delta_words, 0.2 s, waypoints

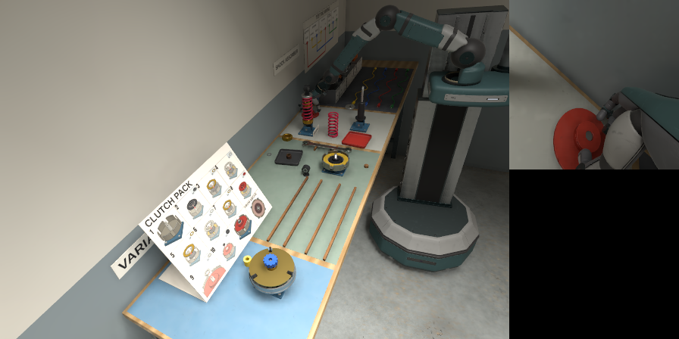R 205 795 1578, 0 100 0, -86 0 50, 33, tips 15 14 110, 16 80 110, 7 44 74. Base. Camera 809, -8 59 81, 99 13 0

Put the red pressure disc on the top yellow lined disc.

R down 12 tipaway 0 open 1t500500500i500500500m500500499 B500500500
